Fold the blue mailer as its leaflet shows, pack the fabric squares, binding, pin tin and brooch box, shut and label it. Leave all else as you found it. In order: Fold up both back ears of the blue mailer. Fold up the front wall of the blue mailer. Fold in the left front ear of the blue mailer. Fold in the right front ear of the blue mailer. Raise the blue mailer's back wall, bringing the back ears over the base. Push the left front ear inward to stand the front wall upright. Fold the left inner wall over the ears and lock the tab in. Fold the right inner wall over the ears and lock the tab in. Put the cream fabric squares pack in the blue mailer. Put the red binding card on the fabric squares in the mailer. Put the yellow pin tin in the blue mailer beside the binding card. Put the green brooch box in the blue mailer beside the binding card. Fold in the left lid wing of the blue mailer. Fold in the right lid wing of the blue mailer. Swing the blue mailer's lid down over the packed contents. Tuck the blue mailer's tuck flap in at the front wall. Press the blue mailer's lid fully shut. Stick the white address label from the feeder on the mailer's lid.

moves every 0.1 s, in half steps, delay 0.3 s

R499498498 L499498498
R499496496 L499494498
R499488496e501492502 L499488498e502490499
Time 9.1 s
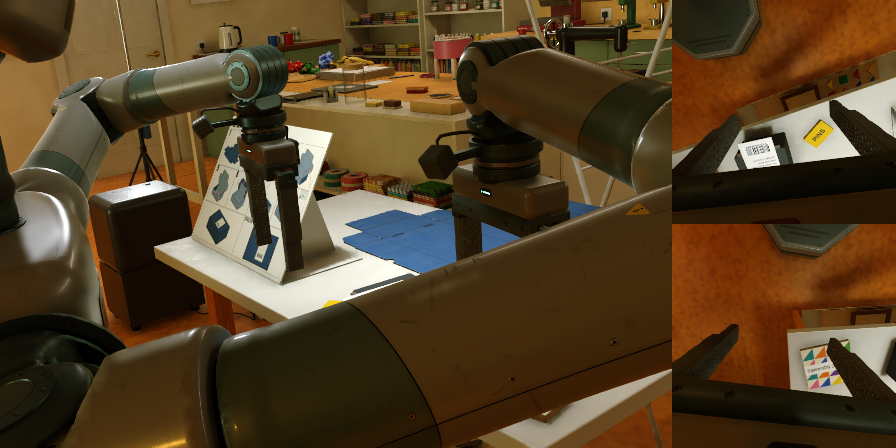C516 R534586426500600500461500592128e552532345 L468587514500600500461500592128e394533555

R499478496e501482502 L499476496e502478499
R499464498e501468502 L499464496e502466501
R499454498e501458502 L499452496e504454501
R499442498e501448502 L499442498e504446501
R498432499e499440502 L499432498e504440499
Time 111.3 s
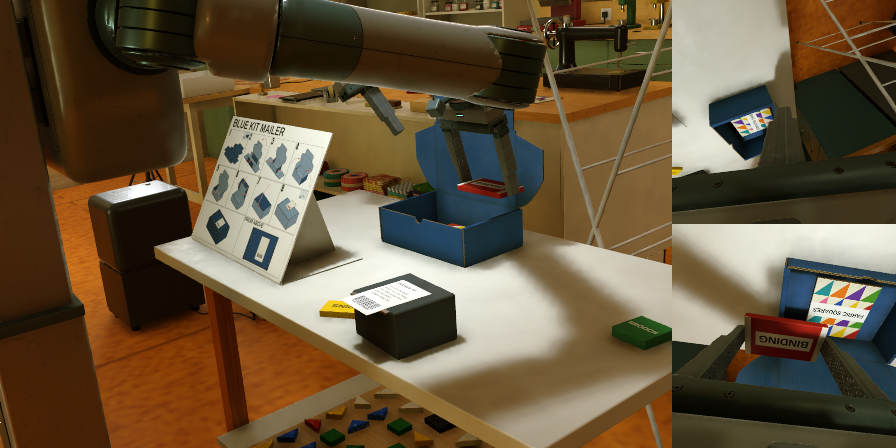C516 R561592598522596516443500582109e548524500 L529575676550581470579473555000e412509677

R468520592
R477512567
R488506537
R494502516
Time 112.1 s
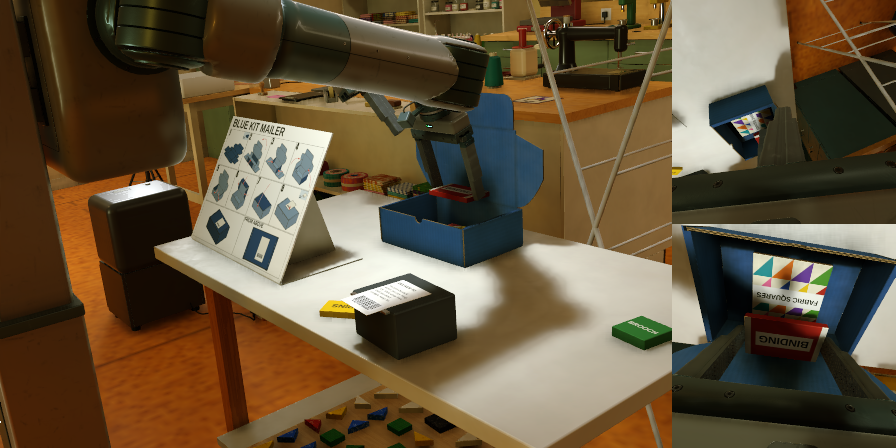C516 R552599623522596516443500582109e535528527 L529575676550581470579473555000e412509677

hold
R501496496
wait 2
R500504494499502498500
R500514494
R498532494500504500500
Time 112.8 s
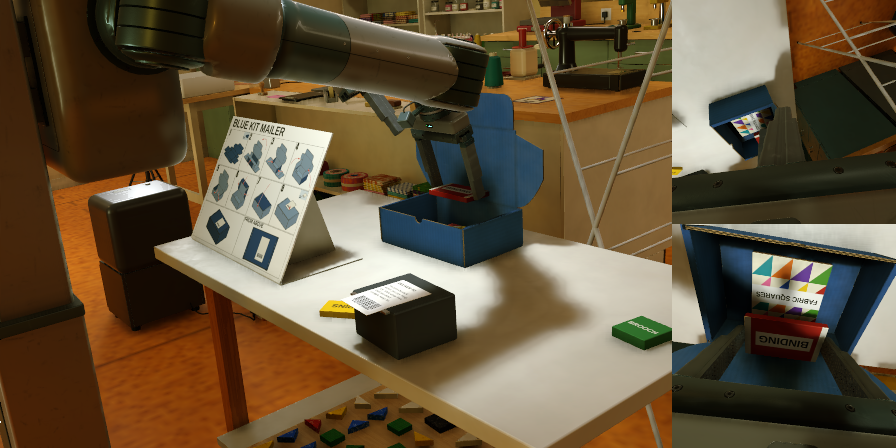C516 R552599624522596516443500582109e535528527 L529575676550581470579473555000e412509677

R498546494
R498560494500502500500
R498568494
R499566496
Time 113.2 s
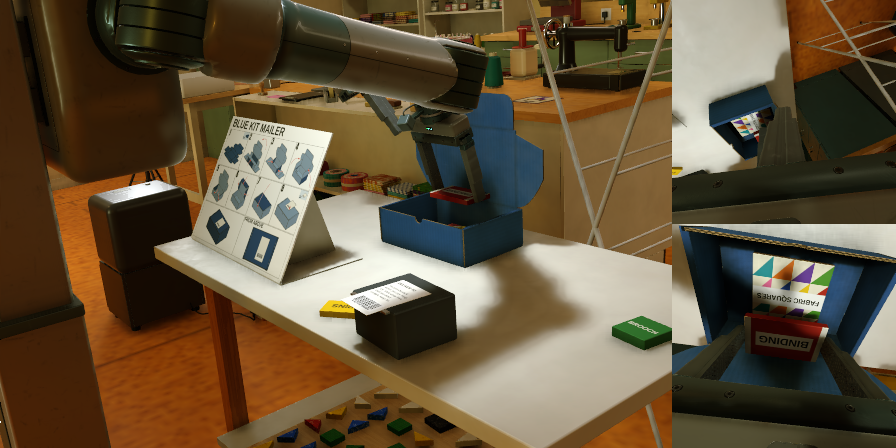C516 R552601623523596515444500583109e535529527 L529575676550581470579473555000e412509677

R499558496
R499546498
R499534498
R499524496e490508509
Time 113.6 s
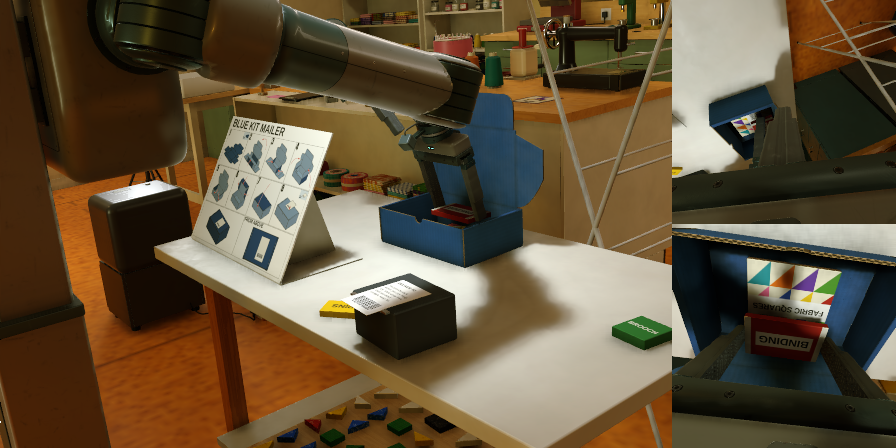C516 R552612623523596515444500583109e532534528 L529575676550581470579473555000e412509677

R499514498
R499506496
hold
hold
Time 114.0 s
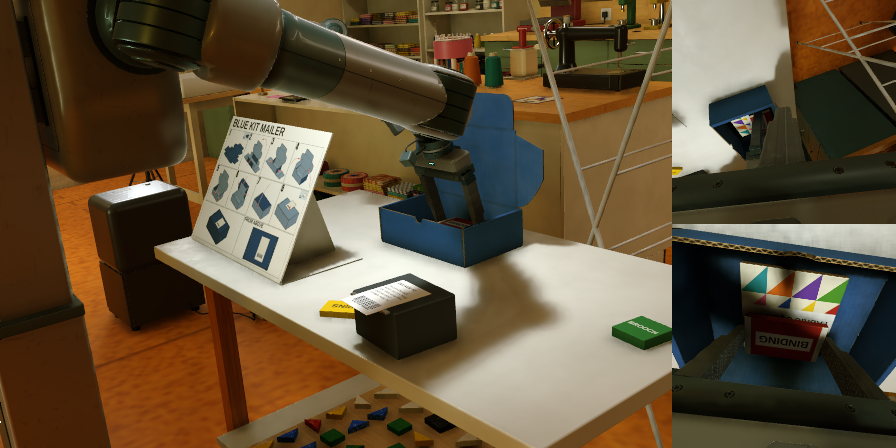C516 R552619623523596515444500583109e530538529 L529575676550581470579473555000e412509677

hold
R499498498500500500510
hold
hold
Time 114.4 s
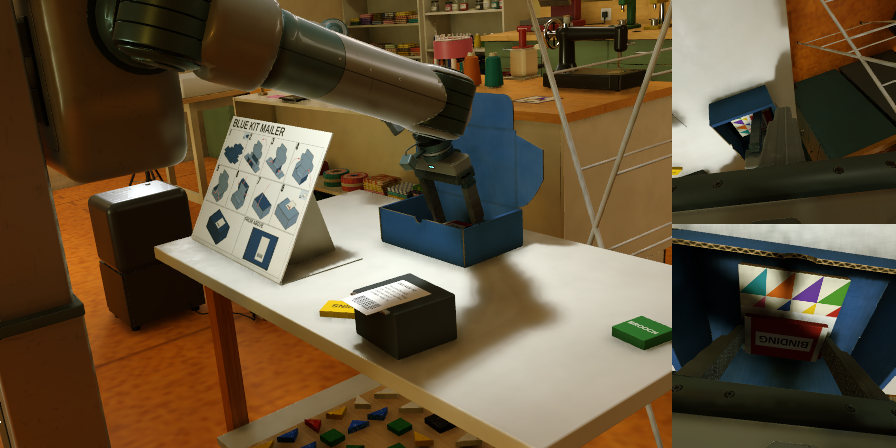C516 R552620623523596515444500583109e530538529 L529575676550581470579473555000e412509677

hold
R499484496
R499462496
R499432496
R499406496
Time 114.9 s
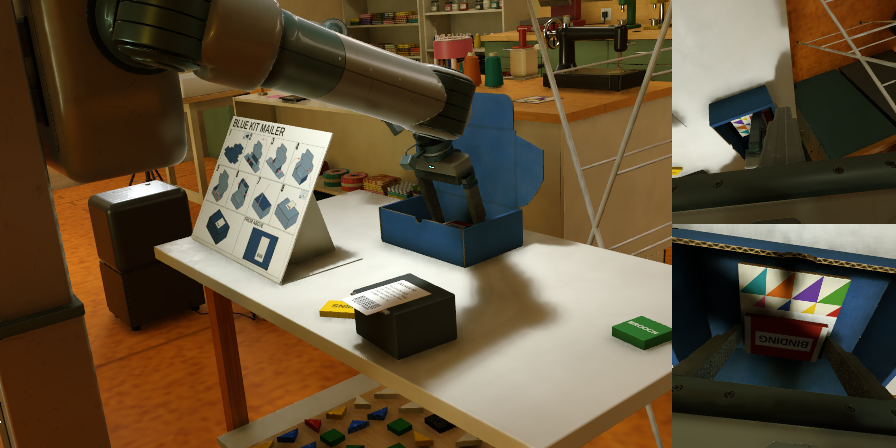C516 R552620623523596515444500583119e530538529 L529575676550581470579473555000e412509677

R490400488500498500500
R480406474499496502500e529456479
R461432451497490503500e535470461
R443462425495484504500e538486442
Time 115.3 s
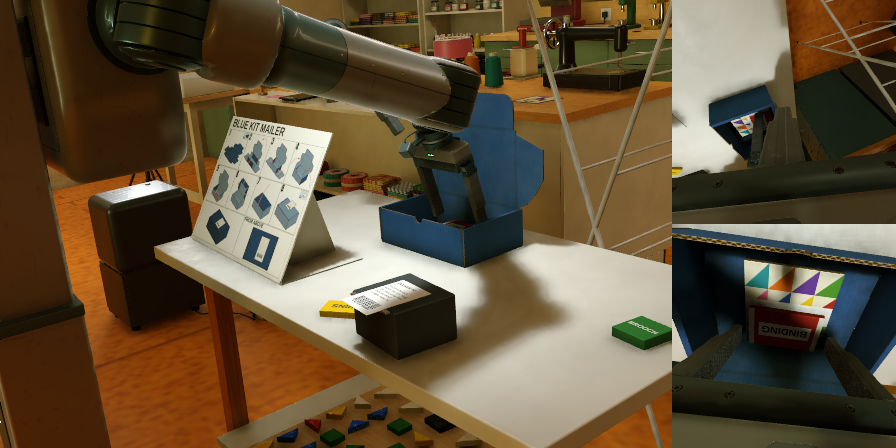C516 R552612623523596515444500583119e532534528 L529575676550581470579473555000e412509677

R425492403493480506500e536506429
R415508389491478507500
R409516382491476507500
R406520379490474509500
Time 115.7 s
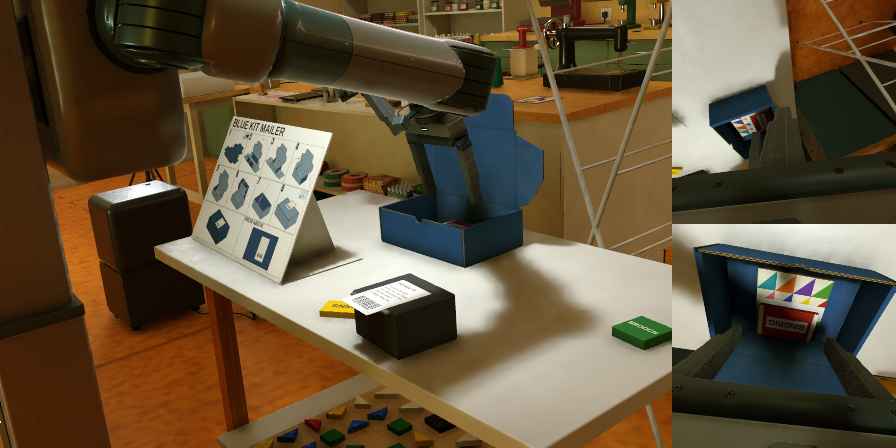C516 R548600617522596515441501581119e538528522 L529575676550581470579473555000e412509677

R405520377490474509500
R405520377490474509500e519516426
R403522378490474509500
R404522380490474507500
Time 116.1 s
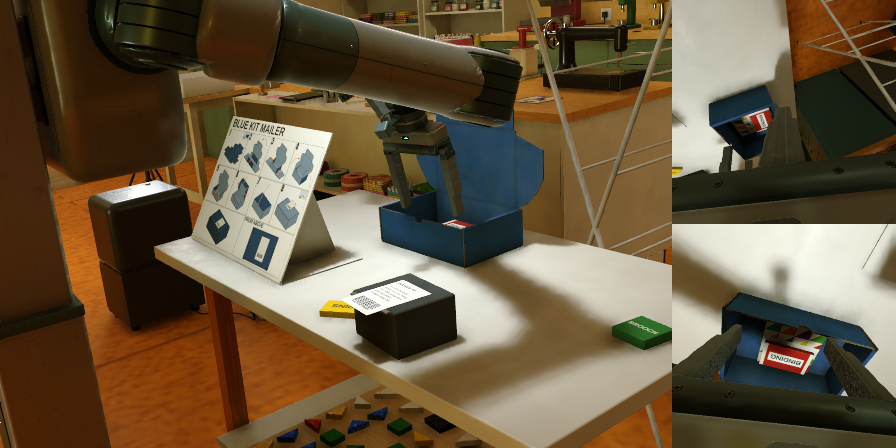C516 R534601600517597514431502573119e543531508 L529575676550581470579473555000e412509677

R403522378490474507500
R403522378490474507500
R405520377490474509500
R403520378490474509500e501520446
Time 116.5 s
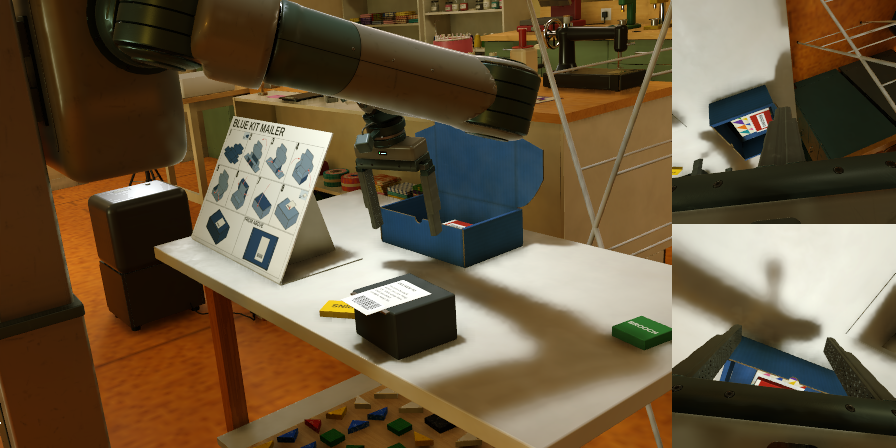C516 R519604582512599512422502562119e546534496 L529575676550581470579473555000e412509677

R406520379490474509500
R409520384490476507500
R420518400491480507500
R438514420493484506500
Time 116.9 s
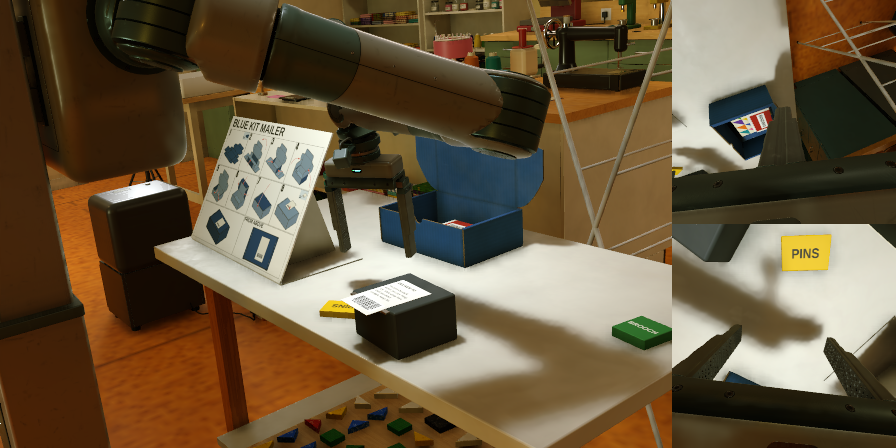C516 R504608563507599508414502550119e546538487 L529575676550581470579473555000e412509677

R459508445495488504500
hold
hold
hold
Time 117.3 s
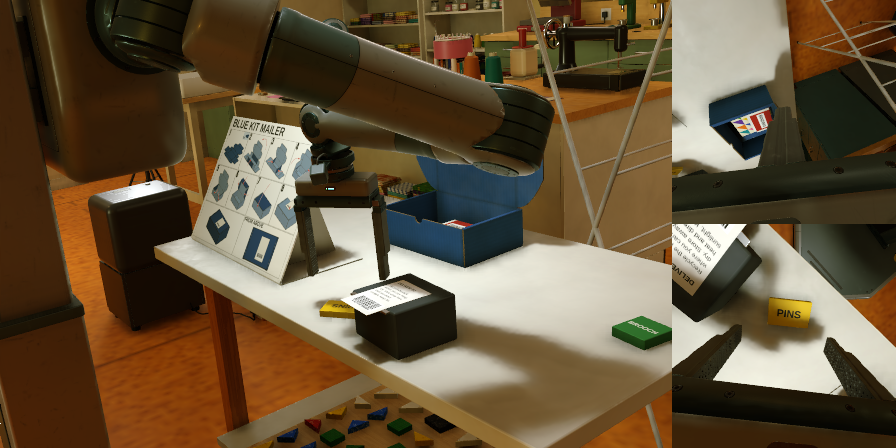C516 R491611547503600504408501540119e545542481 L529575676550581470579473555000e412509677

R497500497
hold
hold
hold
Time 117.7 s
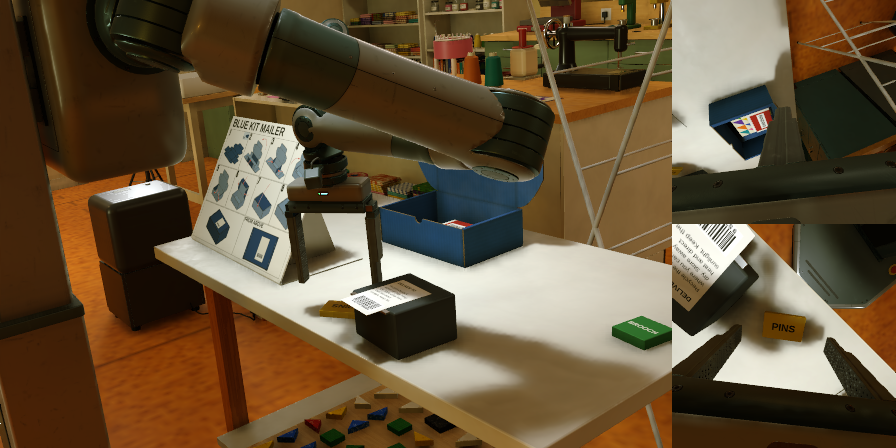C516 R489611544502600503407501537119e545543480 L529575676550581470579473555000e412509677

hold
hold
R499500498
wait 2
R499512496500500500477
R500526494
R500542492
R500550492
R500552494502498501500
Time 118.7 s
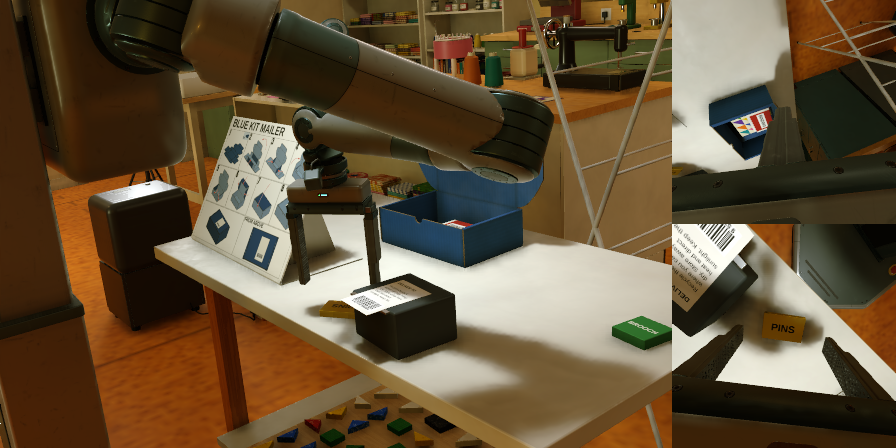C516 R489612544502600503407501537099e545543480 L529575676550581470579473555000e412509677

R500546494e492516486
R501536496
R499524496
R499514498
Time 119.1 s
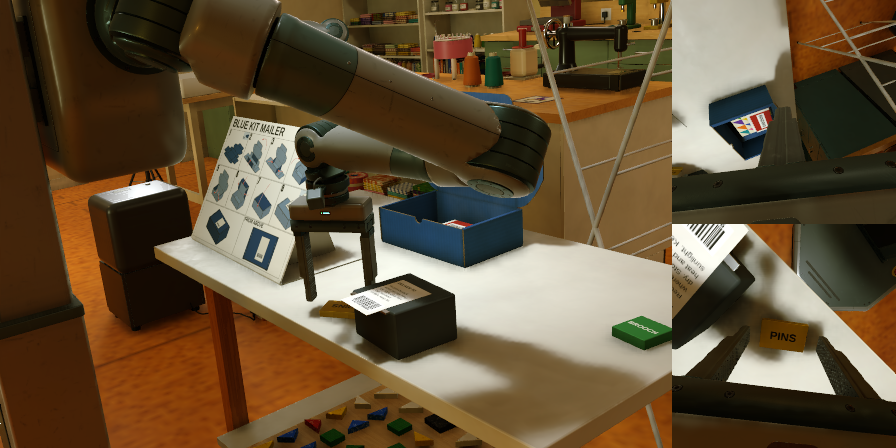C516 R489620543501600503407500536096e543547477 L529575676550581470579473555000e412509677

hold
hold
hold
hold
